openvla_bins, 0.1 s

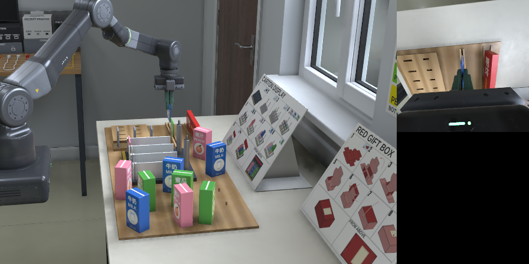R -115 -101 2169, -2 94 35, 98 -5 19, 3. Base. Camera 1575, 2 -94 -35

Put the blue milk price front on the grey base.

125 119 112 128 128 128 0 128 128 128
